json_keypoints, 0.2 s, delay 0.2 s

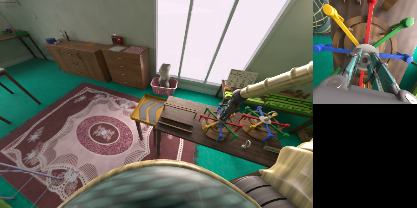R 563 -617 189, 1 -1 -100, 79 -61 1, 27. Base. Head -8 46. Camera 129 -12 871, 69 -9 -72, -14 -99 0
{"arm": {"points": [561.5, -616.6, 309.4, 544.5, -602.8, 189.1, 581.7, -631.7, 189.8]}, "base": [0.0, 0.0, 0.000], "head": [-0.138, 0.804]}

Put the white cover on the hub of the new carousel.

{"arm": {"points": [562.8, -615.5, 291.3, 556.4, -610.5, 171.2, 572.2, -622.7, 171.5]}, "head": [-0.135, 0.805]}
